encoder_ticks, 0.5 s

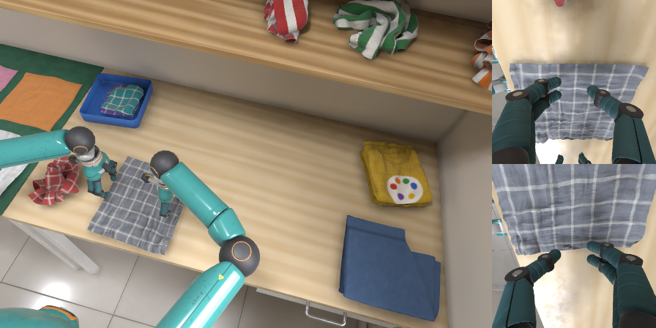R joints 104 53 -65 91 90 -92 63, 550 -119 856, -1 4 -100, 100 -4 -1, 39, tips 0 -29 146, 12 28 147, -12 28 147. L joints 109 51 -71 87 92 -89 -123, 559 100 856, -1 -4 -100, 100 -6 0, 39, tips 0 29 146, 12 -27 147, -12 -27 147. Torso joints 380. Base. Camera 143 -402 1842, 53 9 -84, 25 -97 6
3231,2652,1303,3081,3072,997,2761,39,0,-29,146,12,28,147,-12,28,147,3284,2625,1235,3040,3098,1033,651,39,0,29,146,12,-27,147,-12,-27,147,380,0,0,2048

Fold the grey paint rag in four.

3204,2617,1280,3069,3030,1020,2786,39,0,-29,146,12,28,147,-12,27,147,3254,2593,1215,3023,3058,1057,644,38,0,29,146,12,-27,147,-12,-27,147,380,0,0,2048
